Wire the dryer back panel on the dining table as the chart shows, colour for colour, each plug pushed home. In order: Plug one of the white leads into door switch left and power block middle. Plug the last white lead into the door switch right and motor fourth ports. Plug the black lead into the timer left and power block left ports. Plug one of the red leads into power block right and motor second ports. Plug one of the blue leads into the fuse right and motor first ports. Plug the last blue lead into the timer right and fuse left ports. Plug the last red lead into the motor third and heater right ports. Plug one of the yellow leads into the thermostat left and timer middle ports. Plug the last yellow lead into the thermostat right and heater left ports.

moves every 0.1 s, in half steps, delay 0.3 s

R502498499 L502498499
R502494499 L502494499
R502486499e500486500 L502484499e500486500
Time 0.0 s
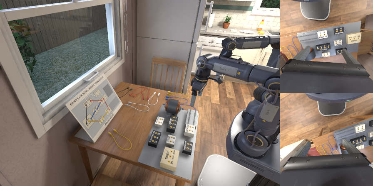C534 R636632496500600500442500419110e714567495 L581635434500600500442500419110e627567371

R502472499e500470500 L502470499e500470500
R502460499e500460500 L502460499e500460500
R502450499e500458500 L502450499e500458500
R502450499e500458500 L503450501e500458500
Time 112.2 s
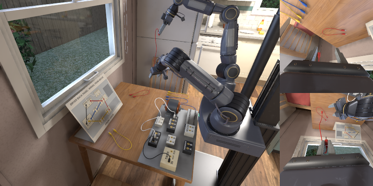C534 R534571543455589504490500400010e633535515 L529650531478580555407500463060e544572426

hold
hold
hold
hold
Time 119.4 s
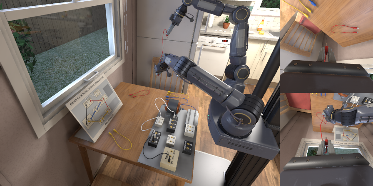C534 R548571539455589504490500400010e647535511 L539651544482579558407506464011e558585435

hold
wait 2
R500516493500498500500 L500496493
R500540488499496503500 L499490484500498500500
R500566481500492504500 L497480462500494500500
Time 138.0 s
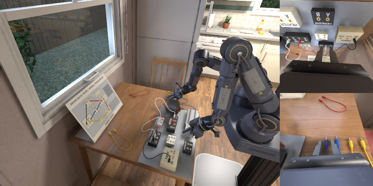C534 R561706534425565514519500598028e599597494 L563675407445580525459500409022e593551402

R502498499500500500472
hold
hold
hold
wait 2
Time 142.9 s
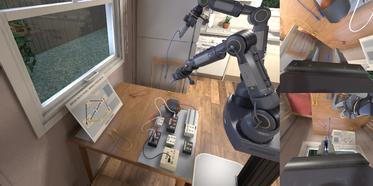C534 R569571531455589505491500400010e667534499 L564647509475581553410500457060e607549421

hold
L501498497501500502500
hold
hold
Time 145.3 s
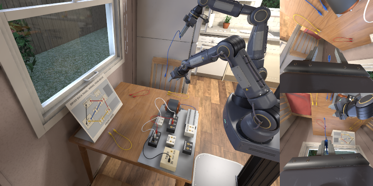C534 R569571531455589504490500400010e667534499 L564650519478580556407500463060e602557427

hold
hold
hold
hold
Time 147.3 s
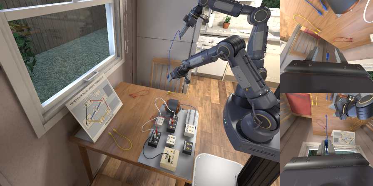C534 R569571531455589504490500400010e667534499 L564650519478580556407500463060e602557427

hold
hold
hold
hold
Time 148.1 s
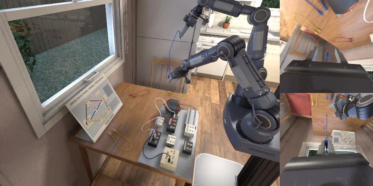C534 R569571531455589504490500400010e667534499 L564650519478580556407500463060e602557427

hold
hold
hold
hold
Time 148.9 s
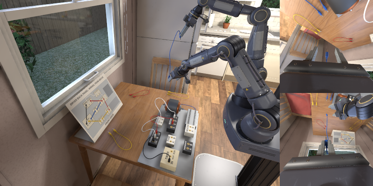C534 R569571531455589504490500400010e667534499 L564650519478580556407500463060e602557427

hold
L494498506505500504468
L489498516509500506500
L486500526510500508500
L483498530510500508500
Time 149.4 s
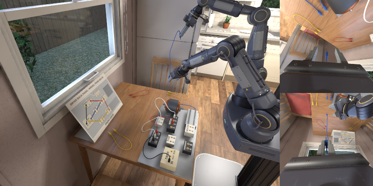C534 R569571531455589504490500400010e667534499 L564650519478580556407500463060e602557428

L485496529
L490496525
L493496519
L496496512
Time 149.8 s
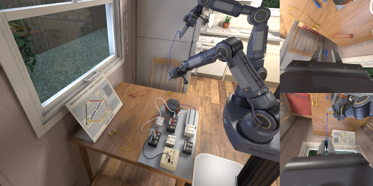C534 R569571531455589504490500400010e667534499 L560650525474574561407497463028e601561431

hold
hold
L501498497503500501472
hold
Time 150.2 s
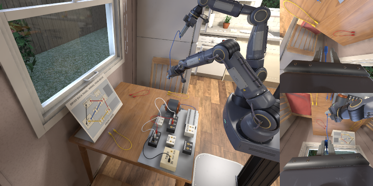C534 R569571531455589504490500400010e667534499 L559650529474574561407497463028e601563433

L501498497500500500500
hold
hold
hold
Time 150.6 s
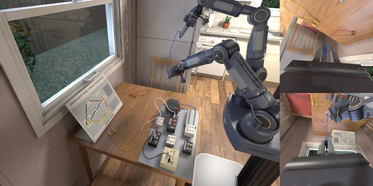C534 R569571531455589504490500400010e667534499 L559650529473574562407498463028e601563433

hold
hold
R497516488501498502500 L502494492500498500500
R493536481499496503500 L501490483
R488560470500492504500 L500478462499494498500
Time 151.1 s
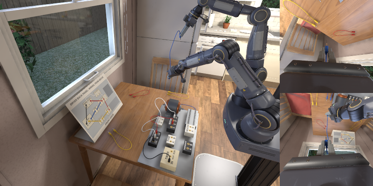C534 R569571531455589504490500400010e667534499 L559650529474574562407498463010e601563433

R483580461500490504500 L497468436499490498500
R481588455499490506500 L497464417499488498500
R483590454499490506500 L496470405498486497500
R484588453499488506500 L496480401495484496500
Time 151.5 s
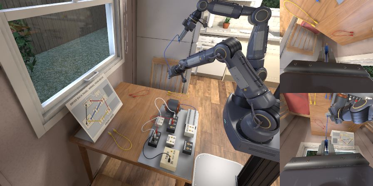C534 R566582527453588502495500400010e668534499 L558647524472574561408498460010e603557428

R485588450499488506500 L494488397495484496500
R486584445499490506500 L494494397496484498500
R489584438499490506500 L494498394499484498500
R492580436499490506500 L497500398499484498500
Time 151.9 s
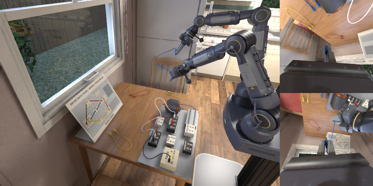C534 R563600518450587498502499400010e667534499 L558641506468576557413499451010e607548419

R496578434500488504500 L495500399498484497500
R497576428499488506500 L496500396498486497500
R498570426500490507500 L494500397497486499500
R499568425500490507500 L495498399497484499500
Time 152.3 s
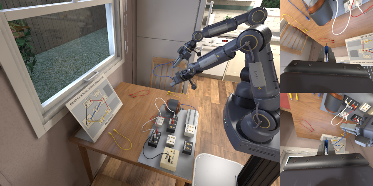C534 R560621504447584493511498401010e659536498 L556641481462577551420500440010e612540404

R502570421499490506500 L497498398499484498500
R502568421499490506500 L496502396499484498500
R502564421500490507500 L495504399497484499500
R504562421500490507500 L496512405497484499500
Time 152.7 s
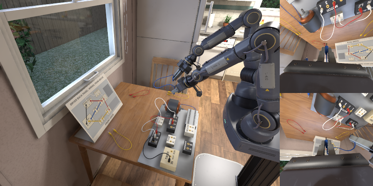C534 R559637488444582488519499402010e650538496 L555641458457578545427500431010e616536392

R505564419500488507500 L497524409499484498500
R504562421499490506500 L496546422500486500500
R504560424499490506500 L496568438500486500500
R503546441499492506500e450534482 L498582463499486498500
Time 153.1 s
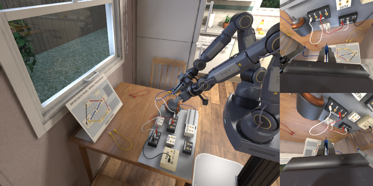C534 R559650472441579484526500403010e640542493 L554642439454579540435500424010e619535384

R503532460500494504500e465526489 L500592481500488500500
R504514483e482514495 L502594492
R504504495 L503598498498496501500
L503594501e421580574
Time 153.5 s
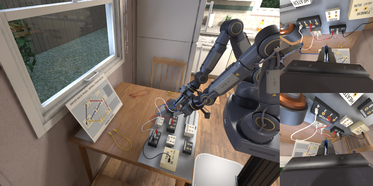C534 R560663456439577480532500405010e627550488 L553657425450579535444501417010e609538386

L503594501500500500500e425588562
L502580499e440580543
L502560499
L503538501
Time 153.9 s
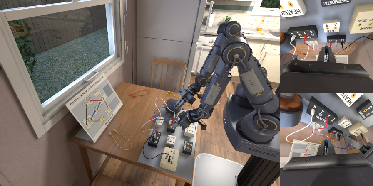C534 R560665454439576479534501406010e625551487 L553678424449579532447500415010e590554403

L503516501
L502504499
L502500499
hold
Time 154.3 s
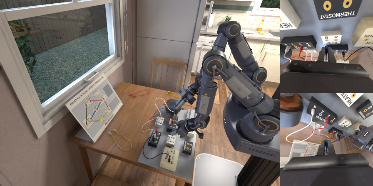C534 R560665454439576479534501406010e625551487 L553693424449579533447500415010e580568410

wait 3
R501498502 L501498502
hold
hold
R503498501 L503498501
hold
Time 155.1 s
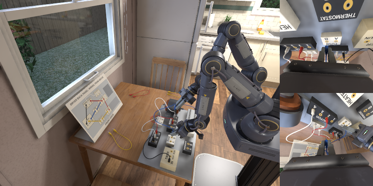C534 R560665454439576479534501406010e625551487 L553693424449579533447500415010e580569410

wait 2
L500502500
L500506500
L503508501
L503510501
L503510501
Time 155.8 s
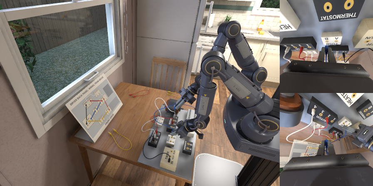C534 R560665454439576479534501406010e625551487 L553693424449579533447500415010e580569411

L502508499
L503508501
hold
hold
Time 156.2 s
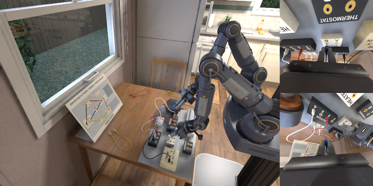C534 R560665454439576479534501406010e625551487 L553696424448579533447500415010e578571411

hold
L504506500
L504510500
L504514500
L506516498
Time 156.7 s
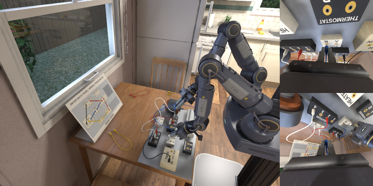C534 R560665454439576479534501406010e625551487 L553696424448579533447500415010e578572412

L504518500
L504520500
hold
hold
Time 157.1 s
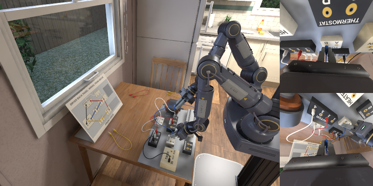C534 R560665454439576479534501406010e625551487 L553698424448578533447500415010e577574412

L504506500
L504500500498500497512
L504498500
hold
hold
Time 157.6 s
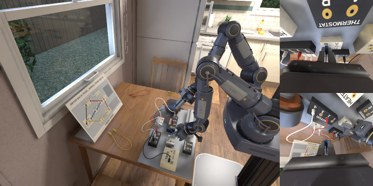C534 R560665454439576479534501406010e625551487 L553699424448579533447500415010e576575412

hold
hold
hold
hold
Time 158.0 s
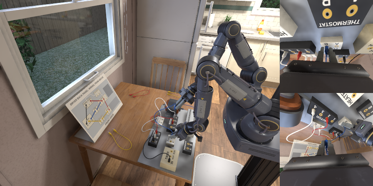C534 R560665454439576479534501406010e625551487 L553699424449579533447500415022e577574413

R501500497500502500500 L507488496
R498502489500504500500 L515474490
R493506471500512500500 L529462482
R489516457499520498500 L542454473
R488538455500526500500 L549452462
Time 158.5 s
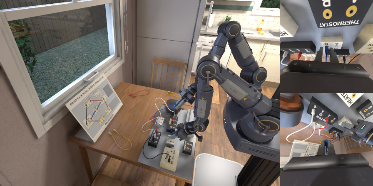C534 R560665454439576479533501406010e625551487 L554698424449579532447500415022e577573412

R492558465500528500500 L544456450500496500500
R494572480500526500500 L514460436500490500500e514462448
R498576494498520501500 L480462427500484500500e518458432
R503568501498512501500 L456462419500480500500e527454419
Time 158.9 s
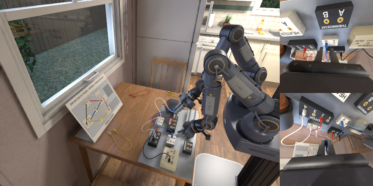C534 R557670446437577487520500402010e622554470 L562688418449579533447500415022e581565407

R503548501 L448464422500480500500e532458423
R503526501 L459470439500484500500e526470443
R504514502 L471478459499488498500
L485488481
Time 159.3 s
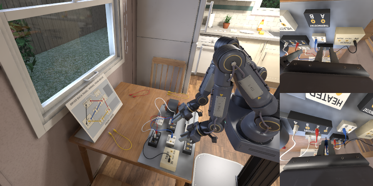C534 R556686443436577497505500400010e613567459 L559680402446579527456500410022e586555392

L497496495
hold
hold
L503498501
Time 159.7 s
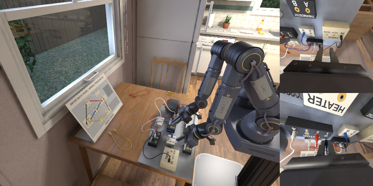C534 R556691443436577497504500400010e610570459 L552675392444580522465501406022e591550383

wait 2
R501500502
R501504502
R503508501
R503512501
R503516501
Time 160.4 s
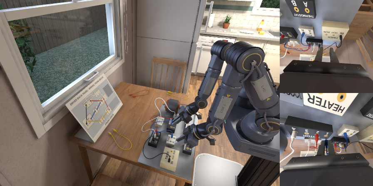C534 R556691443436577497505500400010e610570459 L552675392444580522465501406022e591550383

R503520501
R506522501
R506520501
R506522501
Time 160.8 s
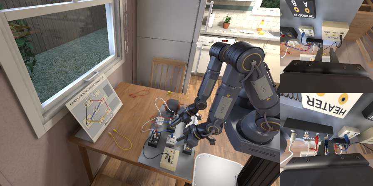C534 R556693443435576497504500400010e608574459 L552675392444580522465501406022e591550383

hold
hold
R504506500
R503500501500500496510
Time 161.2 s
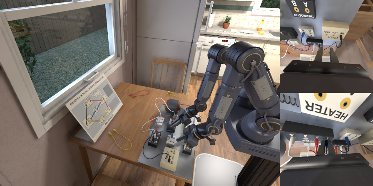C534 R556695443434575497504500400010e607575459 L552675392444580522465501406022e590550383

R503498501501500497509
hold
L503498501
hold
hold
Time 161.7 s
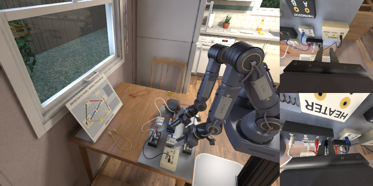C534 R556695443435576497504500400014e608575459 L552675392444580522465501406022e591550383

hold
R510486501
R523474502
R540462503
R555454505
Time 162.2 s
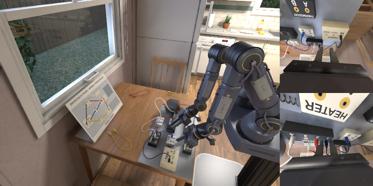C534 R557695443436576497504500400019e608575459 L552675392444580522465501406022e591550383

R567454509500498500500
R570460517503496501521
R557470530510484501500
R538478542520472502500
